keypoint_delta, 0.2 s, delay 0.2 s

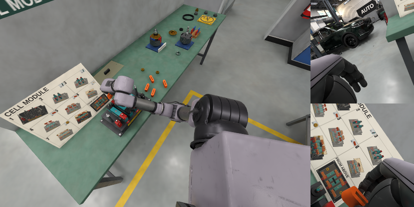R -267 569 416, -14 94 32, -94 -23 26, 15, tips 15 32 124, 22 61 125, 5 61 125, -12 43 56, -28 40 51. L -121 730 -325, -27 95 19, 95 29 -9, 42, tips 15 -18 124, 23 -75 125, 5 -75 125, -13 -76 122, -34 -76 109. Base. Camera 1527, 0 86 52, 100 0 0

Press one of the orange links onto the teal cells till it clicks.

R486500458508498505538505506t504526490i499487495m500489495r500500500l500500500 L500500499504501501495498502t500500500i500500500m500501500r500500500l500500500 B500500500
